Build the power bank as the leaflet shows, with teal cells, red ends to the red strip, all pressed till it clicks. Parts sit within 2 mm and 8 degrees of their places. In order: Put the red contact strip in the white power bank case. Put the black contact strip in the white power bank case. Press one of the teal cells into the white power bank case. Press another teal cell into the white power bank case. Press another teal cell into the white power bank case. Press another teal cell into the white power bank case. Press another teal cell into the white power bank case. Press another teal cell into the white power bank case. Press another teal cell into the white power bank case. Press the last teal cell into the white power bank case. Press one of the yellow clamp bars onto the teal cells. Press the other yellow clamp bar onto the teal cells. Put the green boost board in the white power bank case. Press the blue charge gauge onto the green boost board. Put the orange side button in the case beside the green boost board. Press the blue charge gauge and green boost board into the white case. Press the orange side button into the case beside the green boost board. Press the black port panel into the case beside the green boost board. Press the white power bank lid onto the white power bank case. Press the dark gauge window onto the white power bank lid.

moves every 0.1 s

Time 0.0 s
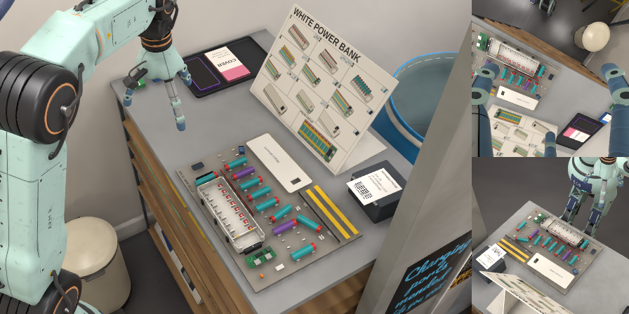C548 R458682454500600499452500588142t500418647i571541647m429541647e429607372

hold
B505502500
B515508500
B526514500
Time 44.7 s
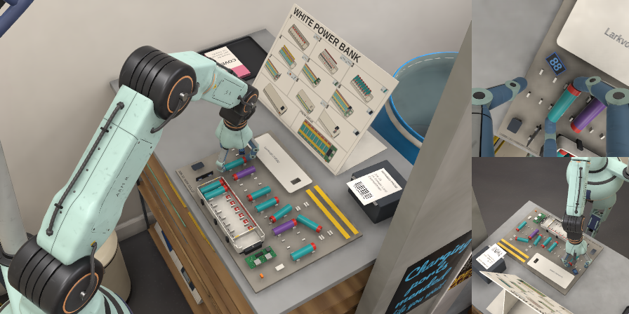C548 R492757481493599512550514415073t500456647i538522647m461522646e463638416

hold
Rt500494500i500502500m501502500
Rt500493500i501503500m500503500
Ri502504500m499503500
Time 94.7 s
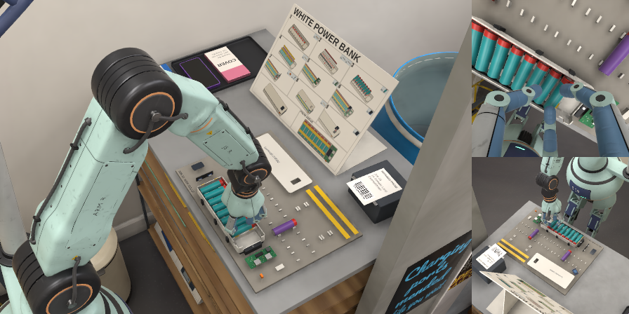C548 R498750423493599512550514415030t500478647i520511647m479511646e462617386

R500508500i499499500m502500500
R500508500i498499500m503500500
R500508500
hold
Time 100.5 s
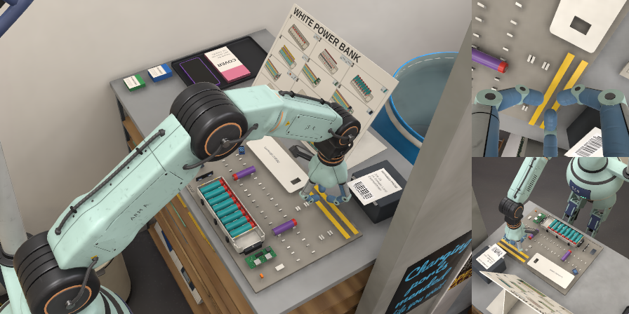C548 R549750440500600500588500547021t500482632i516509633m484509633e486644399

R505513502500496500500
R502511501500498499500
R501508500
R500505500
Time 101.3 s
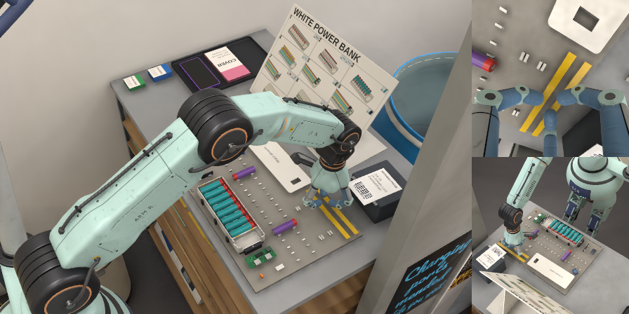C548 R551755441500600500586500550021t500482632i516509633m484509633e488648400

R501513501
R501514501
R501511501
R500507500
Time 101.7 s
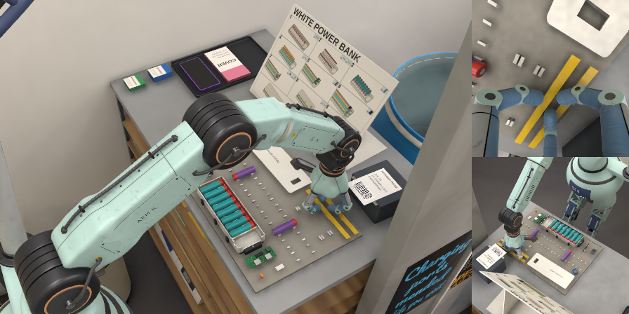C548 R551761441499600500586501551021t500482632i516509633m484509633e489652401

hold
hold
hold
hold
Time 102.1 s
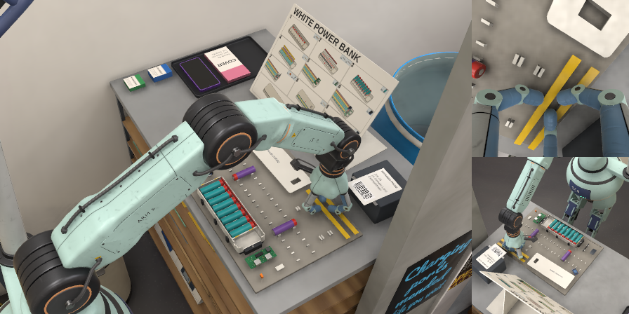C548 R551761441499600500586501551021t500482632i516509633m484509633e489652401

Rt500501500i499500500m501499500
Rt500505500i496498500m504497500
hold
Rt500504500i496498500m504498500
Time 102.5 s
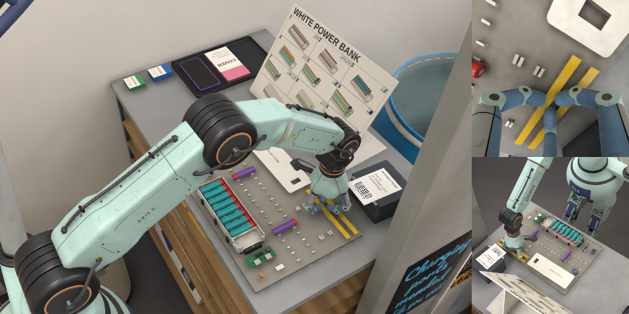C548 R551761441499600500586501551014t500485633i513507633m487507633e489652401

Rt500499500i496498500m505498500
Ri495497500m505497500
Rm505497500
Ri495497499m505497499
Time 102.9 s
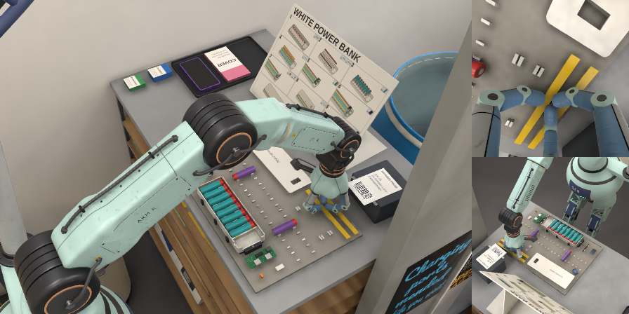C548 R551760441499600500586501551009t500484633i509506633m491506633e489652401

Ri495497499m505496499
Ri495497499
Rt500503499i498498498m502498498
Rt500505497i496496495m505496495
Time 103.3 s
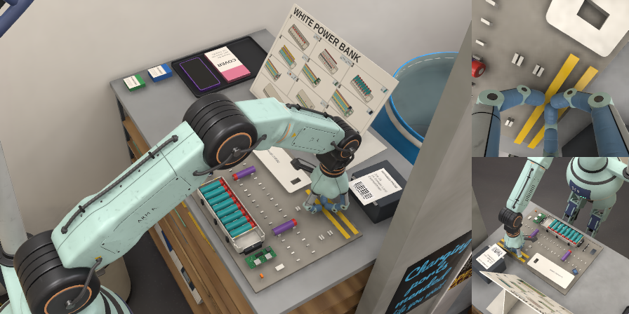C548 R551760441499600500586501551007t500483633i507505634m493505634e489652401

Ri495496495
R499499500t500506497m506495495
R499496500
R499486500
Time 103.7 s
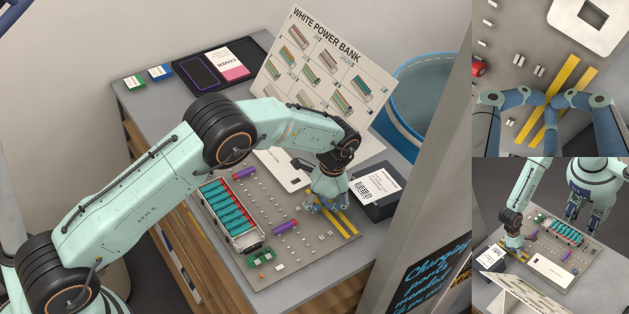C548 R551759441499600500586501551006t500484633i507505633m493505633e489651401

R500474500i494495495
R489473500
R471480502501500500500
R456488503
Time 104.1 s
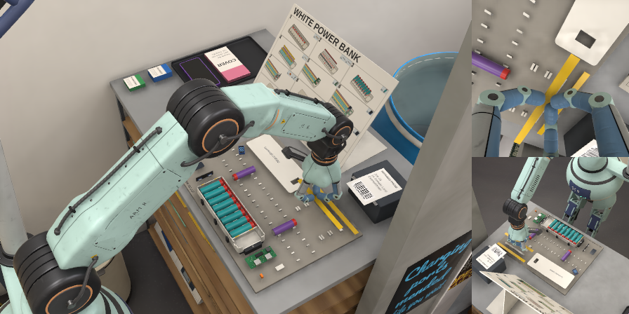C548 R543750441500600501586500551006t500484633i507505633m493505633e484642399

R449495503
R447499503500500500500
R448500503
R449500504500500500500
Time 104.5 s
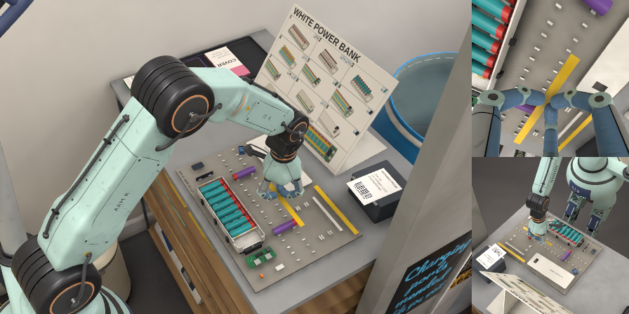C548 R520749442501600501586499551006t500484633i507505633m493505633e472630398

R448500504
R449500503
R450500503500500500500
R459504502
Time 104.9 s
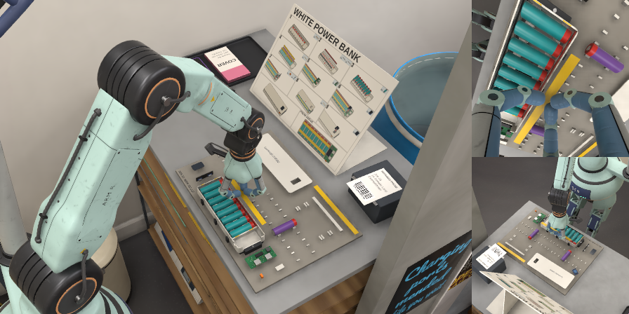C548 R498749443502600501586498551006t500484633i507505633m493505633e461622398

R475511501
R488511501
R496506501
hold
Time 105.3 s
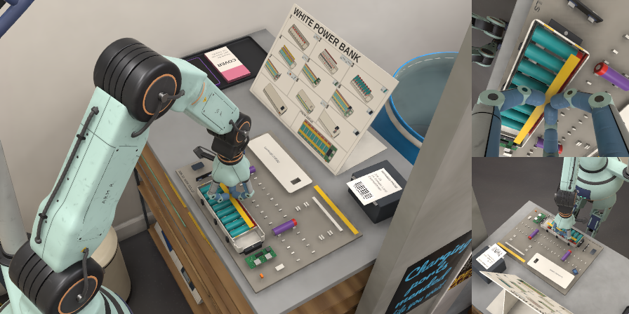C548 R493752444502600501586498551006t500484633i507505633m493505633e459622399

hold
R500500500
R499504504
R498507506
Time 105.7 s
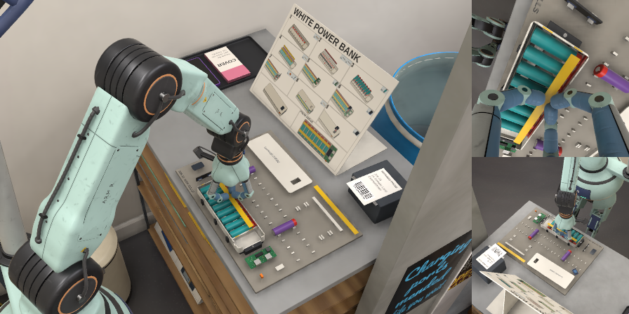C548 R492754445501600501586498551006t500484633i507505633m493505633e459622400

R499508505499500500500
R500507502
Rt500505498i495496496m505496496
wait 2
Rt500504498i497497497m503497497
Rt500500499i503500498m497500498
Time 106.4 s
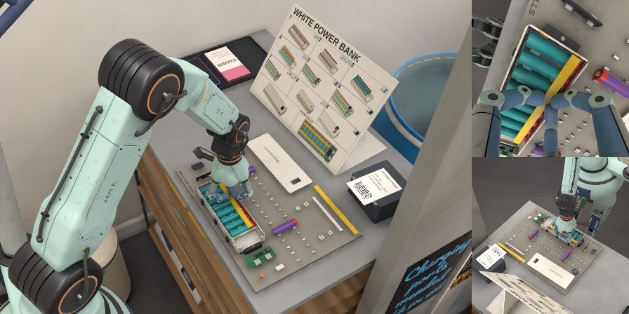C548 R492755446501600500586499551006t500484633i507505633m493505633e460624402

Rt500496499i509504499m491504499
Rt500494500i512505500m488505500
Rt500494502i512505502m488506502
Ri510505502m491505502
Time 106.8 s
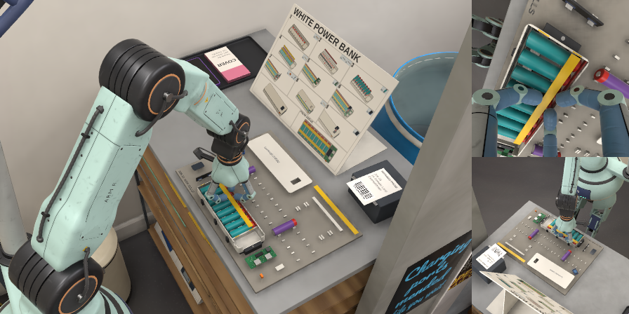C548 R492755445501600500586499551022t500479632i516509631m484509631e460624402

Rm493504502
Rt500501500i506503502
R500500497500500501500t500501500i504502502
R499496491
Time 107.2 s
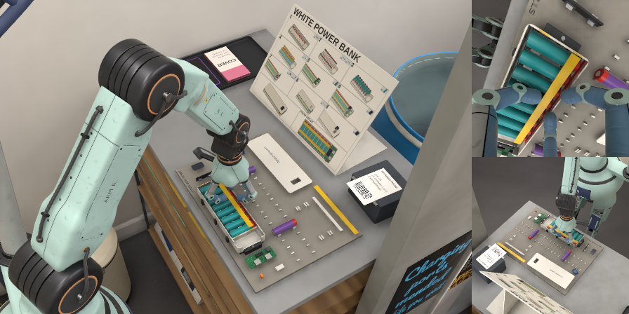C548 R492755445501600500586499551031t500479633i522512632m479512632e460624401

R498495486500500501500i501501502
R497497484500500501500i498499500m502499500
R498500487i496498499m503498499
R500503494m503498500
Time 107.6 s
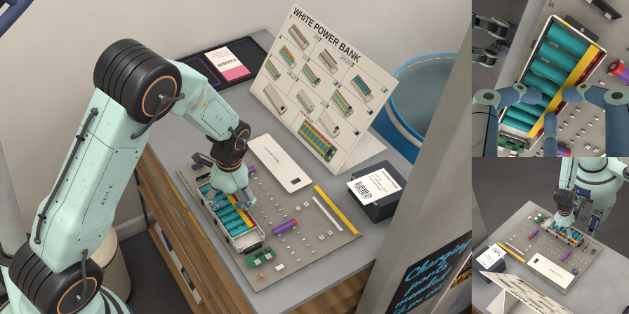C548 R492754439500600500586500551031t500479633i521512633m479512633e460621398

R500506499m502499500
R500507500
R499508500i499500500
R499511500m501501501
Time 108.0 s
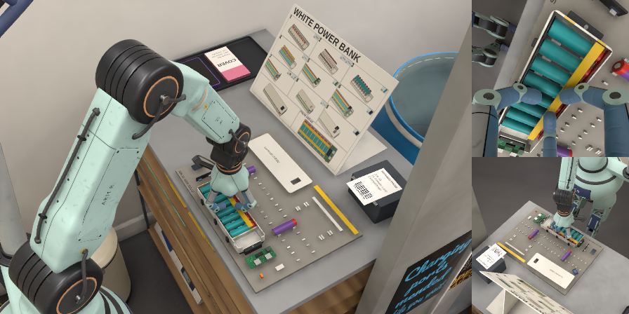C548 R492755439500600500586499551028t500479633i520510631m480510631e460622398

R499511500499500501500i499501502
Ri499501503m502501503
hold
Ri499502504m502502504
hold
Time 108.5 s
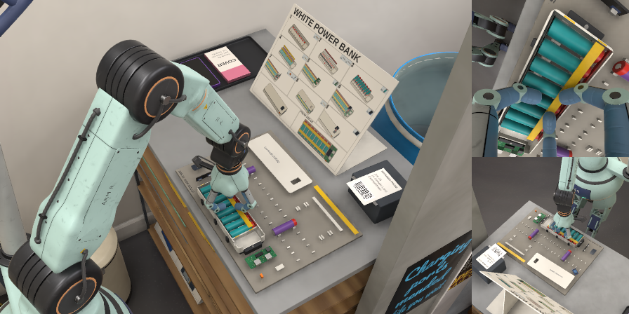C548 R492756439501600500586499551027t500479633i519510630m480510630e460622399

R500504500t500502500i497500503m503500503
R503494500499502502500i497500502m503500502
R515487502500508501500t500503499i498500500m502500500
R533485504500517500500t500509496i491495494m509495494
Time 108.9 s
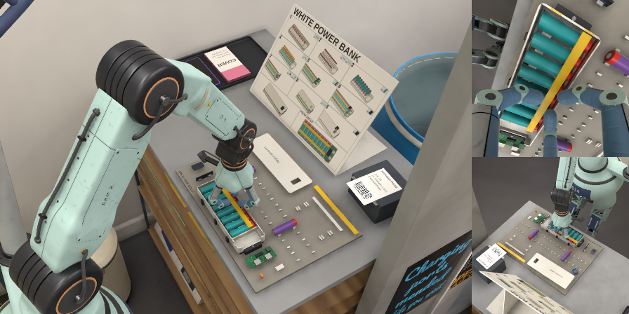C548 R496752440500600500590500543022t500482632i516509632m483509632e460622397

R547490506500523500500t500513492i485491489m515492489
R551497507500525500500t500498501i501501502m499501502
R552499507500526500500
R552500507500526500500
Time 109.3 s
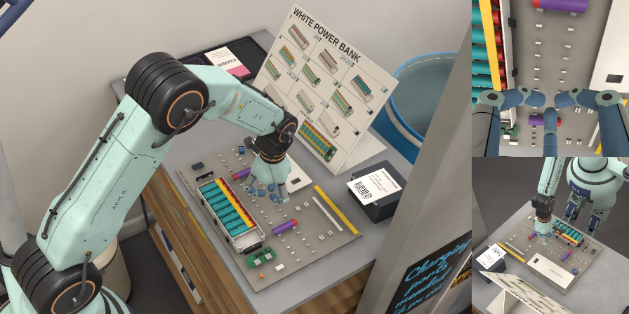C548 R519750443499600500600501506017t500483632i514508632m486508632e470628399

R552500506500526499500
R552500506500526499500
R551501507500526499500
R550502507500525499500
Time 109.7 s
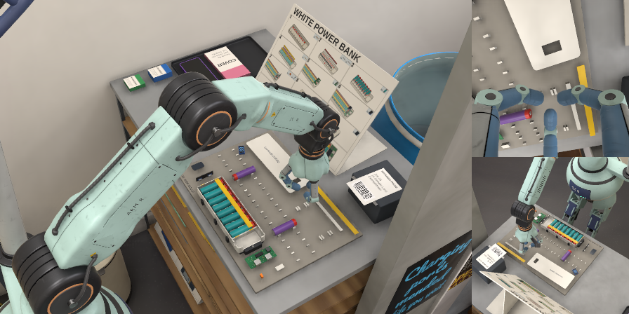C548 R541750446499600500594501467021t500482632i516509633m484509633e481641401

R543506505500521499500
R527513504500514499500
R513513502500507499500
R505507501
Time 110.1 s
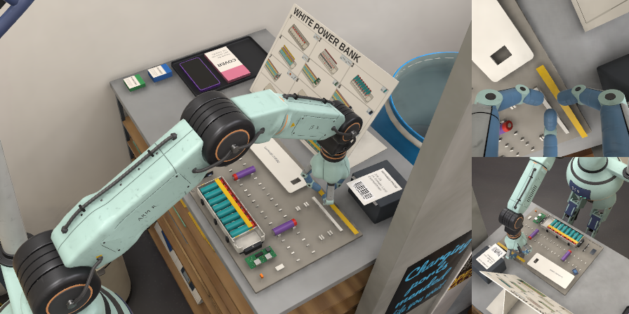C548 R552755448499600499587501450021t500482632i516509633m484509633e488653404

hold
R500500500501500499500
R499500500
hold
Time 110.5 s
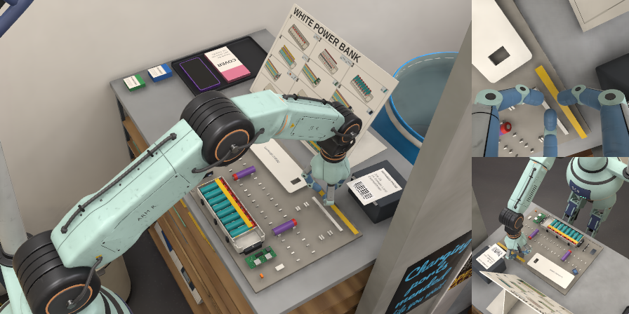C548 R552755448500600500587500450021t500482632i516509633m484509633e488652403

hold
R500507501
R500513501
R500515501499499500500
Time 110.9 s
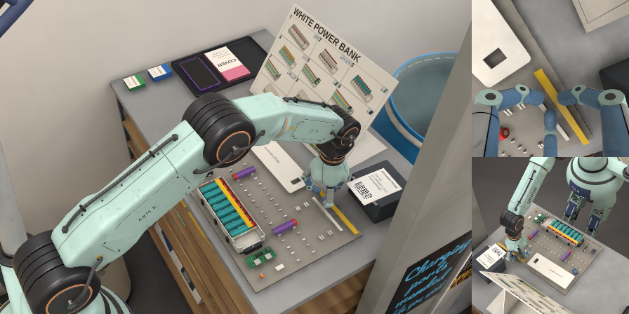C548 R552758448500600500587500450021t500482632i516509633m484509633e489654404

R500512500
R500507500500500500500
hold
hold
Rt500505500i496497500m504497500
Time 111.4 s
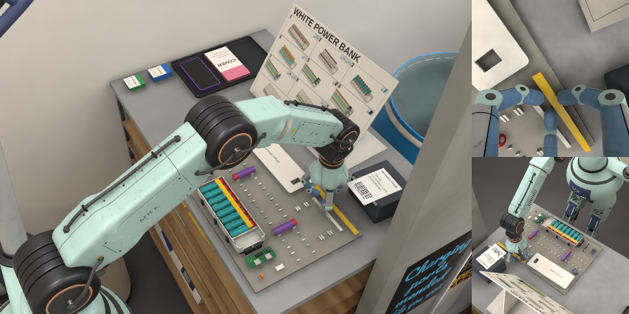C548 R552761448500600500587500451021t500482632i516509633m484509633e490656405

hold
Rt500505500i495497500m505497500
Rt500504500i500500499m505498500
Rt500504500i500500499m505498500
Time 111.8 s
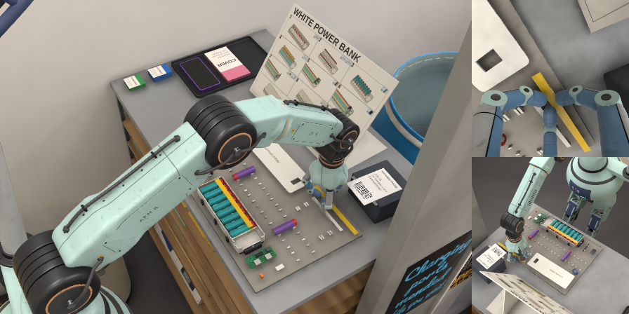C548 R552761448500600500587500451012t500486633i513508634m488506633e489656404

Rt500505500m505498500
Rt500505500m505497500
Rt500505499m506497499
Rt500506499
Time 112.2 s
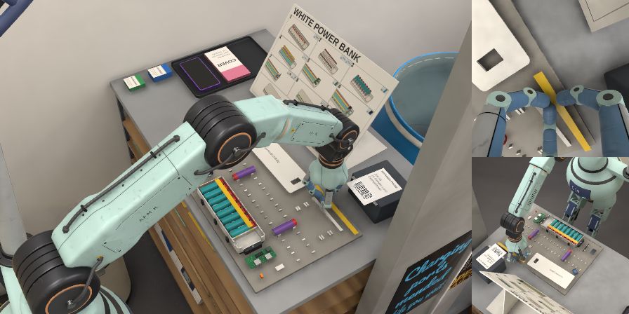C548 R551760448500600500587500451007t500491634i515509633m492503634e489655404

Rt500502498i497498498m503499497
Rt500503496i494496496m505498495
Rt500504496i493495495m506497494
Ri493496496m506498496
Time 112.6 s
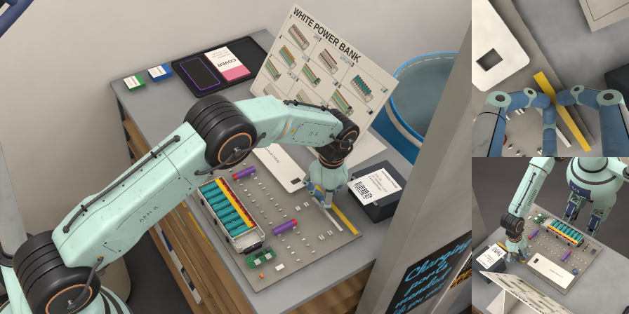C548 R552761448500600500587500451007t500491633i515508633m493503633e489655404

R501498500t500504498i494497497m505499497
R501493500
R501480500
R497471500t500503498i495497497
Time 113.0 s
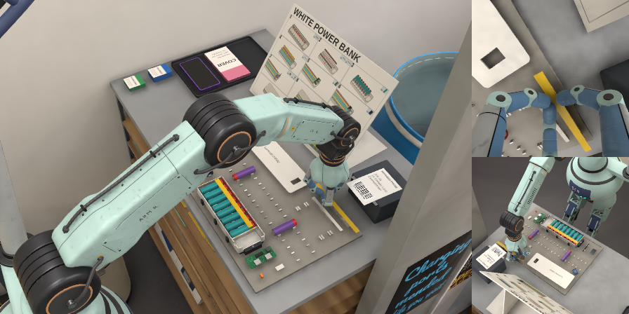C548 R552757448500600500587500451006t500491633i515509633m493503633e489653404

R481473499
R463480498
R452489497
R447497497500500501500i494496496m505498496
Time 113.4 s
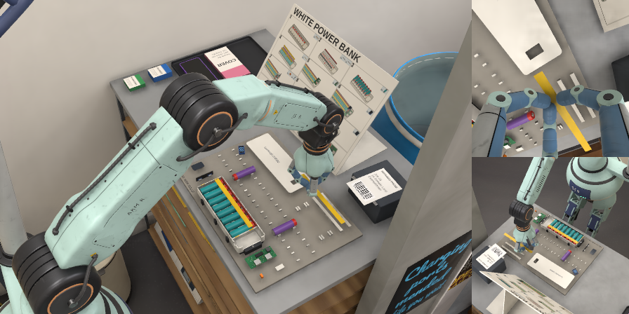C548 R538748447500600500587500451006t500491633i515509633m493503633e480639401

R445500496t500504497m506498496
R445500496i493496496
R445500497
R445500497499500502500
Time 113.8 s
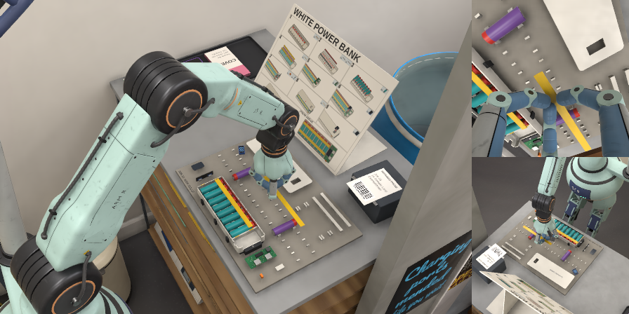C548 R514748445500600500587500451006t500491633i515509633m493503633e468627399

R445500496
R446500496i494496496m505498496
R447501497
R450502497
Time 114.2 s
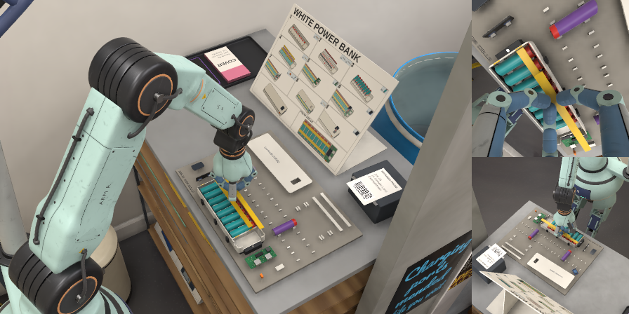C548 R490748443499600500587500451006t500491633i515509633m493503633e457620397

R463509497
R480515499
R492512500t500503498
Ri495497497m504499497
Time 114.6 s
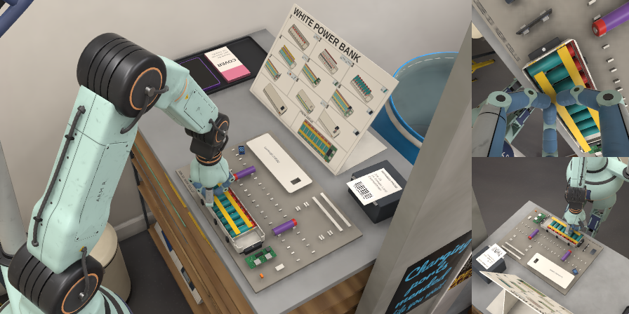C548 R480752442499600499587501451006t500491633i514509633m493503633e454619398

R500500499500500501500
hold
hold
R497504504500499500500
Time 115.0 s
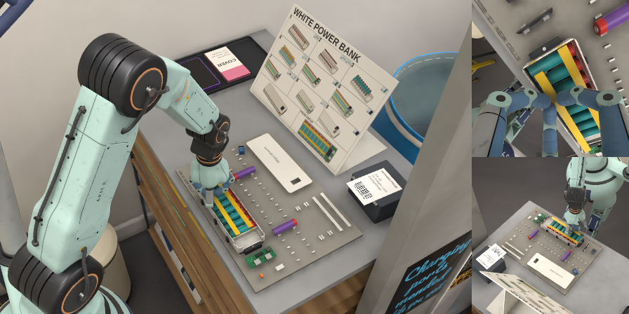C548 R480752442498600499587501451006t500492633i514509633m493503633e454619398

R495508507501498500500
R496509505
R499507502
hold
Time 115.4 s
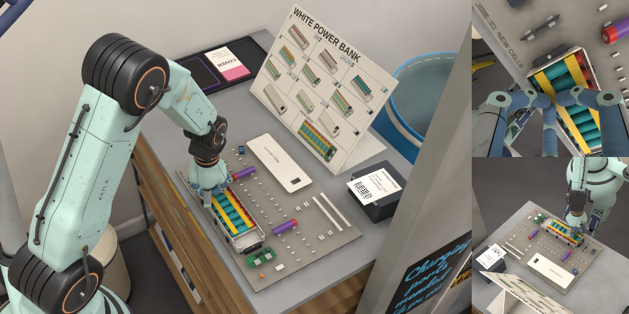C548 R478755444498600500588502452006t500491633i514509632m493503632e455621401

R500502500
Rm505498497
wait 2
Rt500499498i497498498m501501498
Rt500492500i501500500m494505500
Rt500488501i504502500m489508500
Rt500488502i505503502m488509502
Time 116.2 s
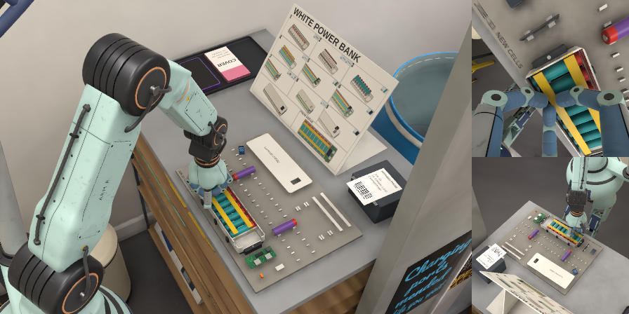C548 R478755444498600500588502452013t500486631i514509631m489506631e455621401

Rt500490502i505503502m490507502
Rt500492501i504502501m493505501
Rt500494501i502501500m494504501
R500501499i500499500m495503502
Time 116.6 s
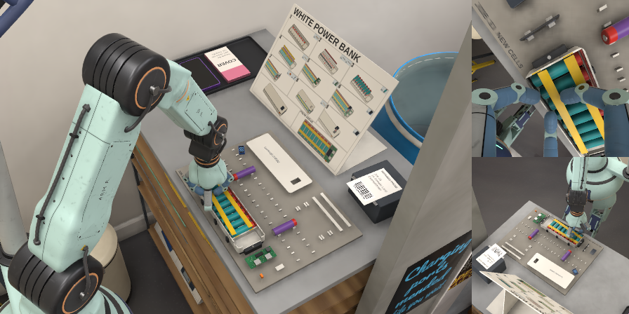C548 R478755444498600500588502452030t500476632i520512633m481512631e455621401

R504498496t500500501i499499499m497501501
R508495493t500506498i493496496m505497498
R514495488500501499500t500512495i487493492m513492493
R518498485t500515492i483490488m519489488
